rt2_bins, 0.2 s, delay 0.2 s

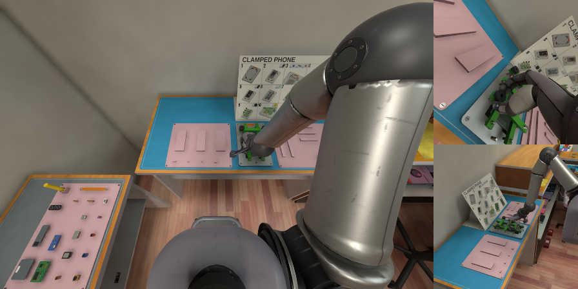R 431 -120 57, -1 0 -100, 100 3 -1, 26, tips 12 19 104, 21 57 105, 5 59 106, -9 36 47. Base. Head 0 59. Camera 119 -1 602, 51 0 -86, 0 -100 0

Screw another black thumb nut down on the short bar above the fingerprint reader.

0 128 128 128 128 128 204 159 128 128 128 128 127 128 129 128 128 128 128 130 128 128 128 128 128
